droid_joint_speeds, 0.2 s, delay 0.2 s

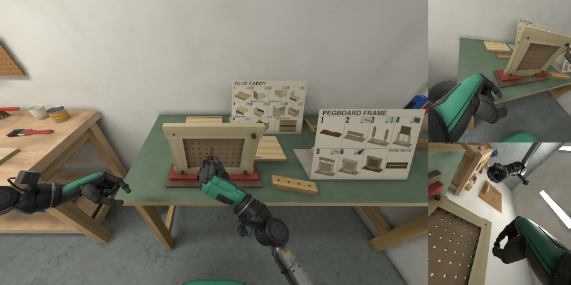R joints -21 13 -25 132 -88 17 8, 392 11 235, 98 15 15, -18 96 22, 4, tips 15 33 124, 16 59 125, 7 45 62, -10 43 56, -22 42 51. L joints -29 37 31 123 90 -69 12, 336 277 140, -10 -75 -66, -99 6 9, 13, tips 15 -27 124, 15 -67 126, 7 -43 74, -10 -40 66, -22 -39 60. Torso joints 342. Base. Head 0 39. Camera 103 0 557, 75 0 -66, 0 -100 0

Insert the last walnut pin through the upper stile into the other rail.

[0.31, 0.08, -0.20, -0.11, -0.07, -0.19, 0.87, 1.00, 0.000, 0.000, 0.000, 0.000, 0.000, 0.000, 0.000, 0.000, 0.000, 0.000, 0.000, 0.000, 0.000, 0.000, 0.000, 0.00, 0.00, 0.00, 0.00, 0.00, 0.00, 0.00, 0.87, 0.000, 0.000, 0.000, 0.000, 0.000, 0.000, 0.000, 0.000, 0.000, 0.000, 0.000, 0.000, 0.000, 0.000, 0.000, -0.001, 0.000, 0.000, 0.00, 0.00, 0.00]
